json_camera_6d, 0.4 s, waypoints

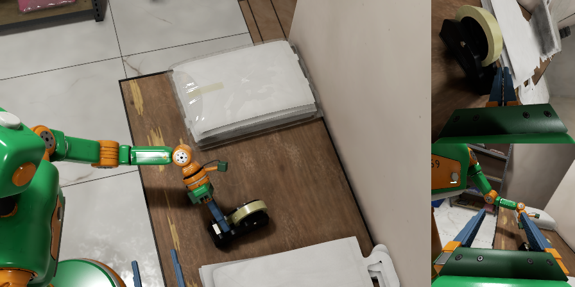R -139 267 1307, -25 -83 50, 96 -29 0, 80. L 26 226 1561, 50 85 16, -7 22 -97, 2. Camera 1567, 3 -46 -89
{"right": {"position": [-0.139, 0.267, 1.307], "rotation": [-0.141, -0.482, -0.865, 0.957, -0.289, 0.005], "gripper": 0.080}, "left": {"position": [0.026, 0.226, 1.561], "rotation": [0.863, -0.476, -0.168, -0.068, 0.221, -0.973], "gripper": 0.002}}

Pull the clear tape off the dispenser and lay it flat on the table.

{"right": {"position": [-0.139, 0.267, 1.306], "rotation": [-0.143, -0.482, -0.864, 0.957, -0.289, 0.003], "gripper": 0.080}, "left": {"position": [0.008, 0.226, 1.540], "rotation": [0.857, -0.453, -0.247, -0.141, 0.254, -0.957], "gripper": 0.000}}
